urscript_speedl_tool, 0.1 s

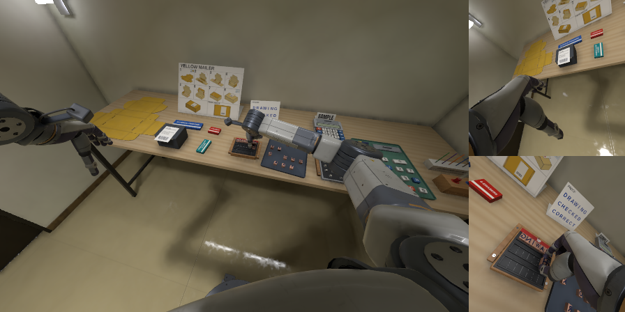R 81 517 576, 0 100 0, 25 0 97, 6, tips 15 31 124, 16 58 125, 7 45 63, -10 43 56, -22 41 51. L -373 316 303, 0 100 0, 26 0 -96, 96, tips 15 12 123, 21 -106 124, 4 -106 125, -13 -107 122, -28 -104 102. Base. Camera 573, 0 73 69, 100 0 0

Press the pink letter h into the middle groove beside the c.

speedl(in_tool([0.000, 0.000, 0.000, 0.00, 0.00, 0.00]), a=5) # right
rq_move(255) # right
set_thumb([0.000, 0.000, 0.000]) # right
set_index([0.000, 0.000, 0.000]) # right
set_middle([0.000, 0.000, 0.000]) # right
set_ring([0.000, 0.000, 0.000]) # right
set_little([0.000, 0.000, 0.000]) # right
speedl(in_tool([0.000, 0.000, 0.000, 0.00, 0.00, 0.00]), a=5) # left
rq_move(0) # left
set_thumb([0.000, 0.000, 0.000]) # left
set_index([0.000, 0.000, 0.000]) # left
set_middle([0.000, 0.000, 0.000]) # left
set_ring([0.000, 0.000, 0.000]) # left
set_little([0.000, 0.000, 0.000]) # left
set_base([0.000, 0.000, 0.00])
